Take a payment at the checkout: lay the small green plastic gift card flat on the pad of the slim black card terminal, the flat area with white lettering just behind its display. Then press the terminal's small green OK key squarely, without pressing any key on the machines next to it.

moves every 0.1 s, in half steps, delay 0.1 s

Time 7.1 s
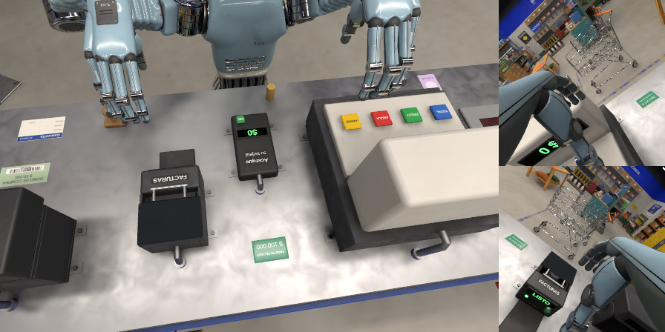C564 R450602345500600500514500401108t516523626i525655627m507655627r489656622l472656603e395605410 L549584346500600500486500599108t516477626i525345627m506345627r489344622l472344603e590585422

hold
Le500494507
Le499484520
L499498503e498478527
R499498503 Le498478530
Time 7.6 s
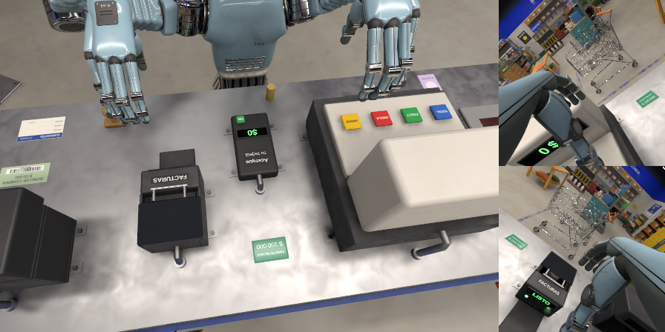C564 R450602345500600500514500401108t516523626i525655627m507655627r489656622l472656603e395605410 L549584346500600500486500599108t516477626i525345627m506345627r489344622l472344603e590583424

Le497478528
Le494478528
hold
hold
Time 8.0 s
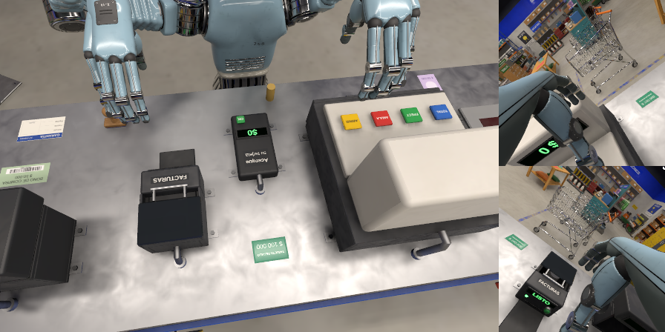C564 R450602346500600500514500401108t516523626i525655627m507655627r489656622l472656603e395605410 L549584346500600500486500599108t516477626i525345627m506345627r489344622l472344603e589579430

hold
R507502493t500507500i500493500m500493500r500493500l500496503 L497504495t500493500i500507500m500507500r500507500l500504503
R518506484t500509502i500488500m500488500r500488500l500491503 L490508488t500491502i500512500m500512500r500512500l500509503
R532514465t500511501i500488500m500488500r500488500l500491502 L481516474499502503500t500489501i500512500m500512500r500512500l500509502
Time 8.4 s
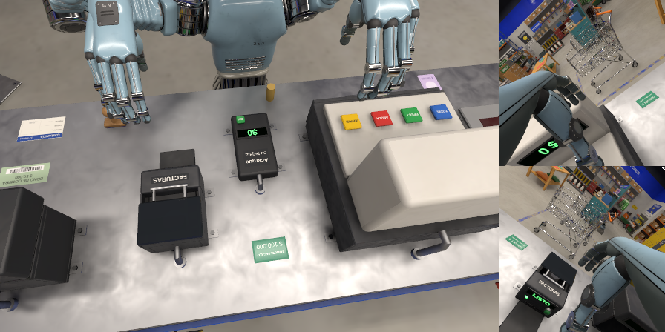C564 R451602344500600500514500401108t516526627i525651628m507651627r489652622l472653605e395605410 L549585346500600500486500599108t516474627i525349628m506349627r489348622l472347605e589578430

R547520451t500510500i500488500m500488500r500488500l500488500 L475524464499504503500t500490500i500512500m500512500r500512500l500512500
R558526439t500512500i500488500m500488500r500488500l500489499 L469534456499504503500t500488500i500512500m500512500r500512500l500511499
R564530433497498499500i500488500m500488500r500488500l500489500 L468538450499504503500i500512500m500512500r500512500l500511499
R566532429i500490500m500490500r500495500l500496500 L468542447498506504500i500512500m500512500r500512500l500511499
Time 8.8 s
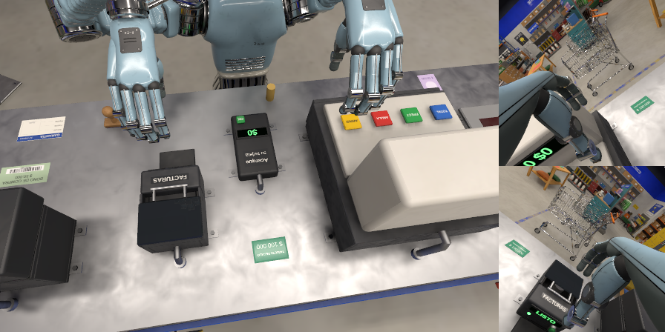C564 R462607333500600500514500401080t516538630i525635627m506635627r489635622l472637606e402605401 L543591337498600500489500599080t516462630i525365627m506365627r489365622l473363606e586580425

R566536429t500505498i500495500m500495500r500495500l500495500 L471544447498506504500t500495498i500505500m500505500r500505500l500505500
R566538432t500507500i500497500m500497500r500496500e550508456 L475548450498504504500t500493500i500505500m500505500r500505500l500504500
R563542431497498499500t500501500m500499500e551506460 L478550450498504504500t500492500i500501500m500501500
R563542431t500503500i500496500m500497500l500499500 L480550451498506504500t500499500i500503500m500502500l500502500
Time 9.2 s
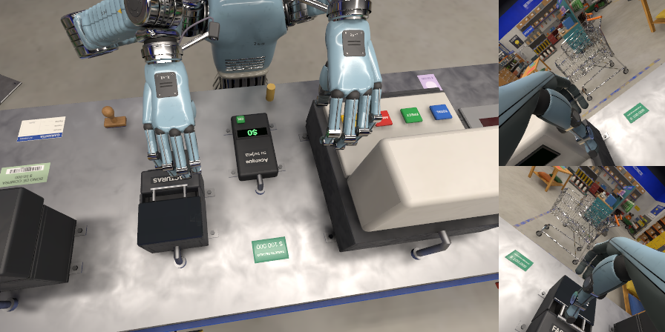C564 R476615317500600500515500401065t516546628i525627627m506628627r489629622l472631606e413607390 L537601325496600500492500600063t516454628i525374627m506374627r489373622l473371606e583583417

R564548433t500505500i500499500m500499500 L485552450499506503500t500496500i500501500m500502500
R562552434t500505500 L489554450499504503500t500499500m500501500
R559554436t500501500 L490556452498504504500t500495500i500502500m500501500
R556558440497498499500t500502500i500501500 L492556455498504504500t500496500i500501500
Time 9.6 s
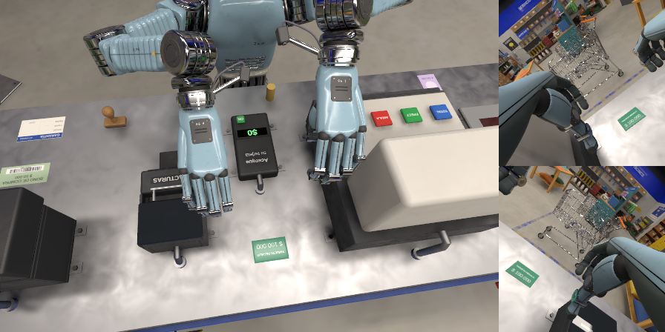C564 R490625303500600500516500401059t516550628i525626627m506626627r489628622l472631606e426611381 L533613314493600500496500600058t516450628i525376627m506375627r489375622l473372606e581589410

R555562441 L497558454498504504500i500502500m500501500
R551568443 L499558453498506504500t500499500i500499500
R547574448 L501558454t500499500
R544580453497498499500 L501560457499504503500
